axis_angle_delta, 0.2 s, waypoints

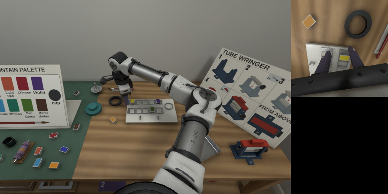R 772 106 66, 1 -2 -100, 93 36 0, 46. Base. Head 0 45. Camera 251 0 602, 71 0 -71, 0 -100 0

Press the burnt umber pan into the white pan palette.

position: -1.5 2.6 0.3; rotation: -0.06 -0.03 1.00 16.5
base: 0.0 0.0 0.0
